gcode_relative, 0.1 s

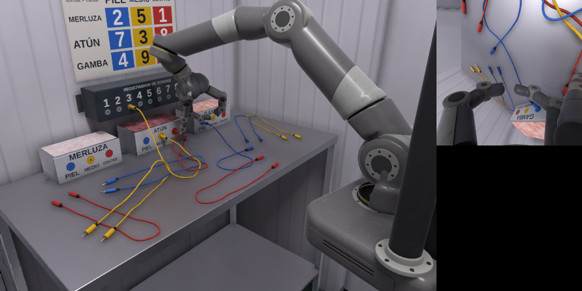R 663 56 115, -13 -53 -84, 66 58 -47, 17, tips 0 -21 158, 30 123 158, 0 19 160, -30 125 157. Base. Camera -266 682 475, 76 -52 -39, -58 -82 -2

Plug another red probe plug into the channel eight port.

G91 G1 X0.7 Y0.1 Z-9.9
